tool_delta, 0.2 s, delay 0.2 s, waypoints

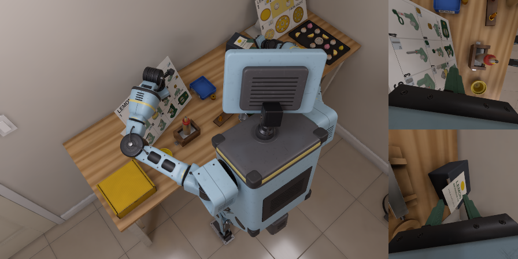R 332 1360 1350, -55 57 62, -47 -82 33, 45. L -156 1194 844, 13 98 17, 52 8 -85, 0. Base. Camera 1451, -1 87 49, 100 1 0

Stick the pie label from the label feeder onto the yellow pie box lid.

R502506509500500500500 L500500500 B500500500
